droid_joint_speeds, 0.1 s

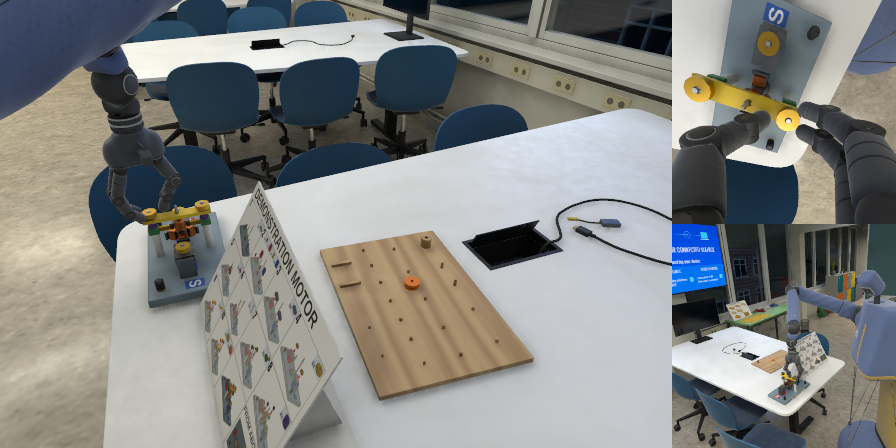R joints 114 14 -117 117 -62 12 34, 618 46 150, 0 0 -100, -92 40 0, 31, tips 0 -27 176, 15 26 178, -15 26 178. Torso joints 620. Base. Camera 123 -710 650, 71 43 -56, 51 -86 -1

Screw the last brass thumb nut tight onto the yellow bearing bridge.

[0.11, -0.06, -0.13, 0.03, 0.16, 0.01, -1.66, 0.80, 0.000, 0.000, 0.000, 0.000, 0.000, 0.000, 0.000, 0.000, 0.000, 0.000, 0.000, 0.000, 0.00]
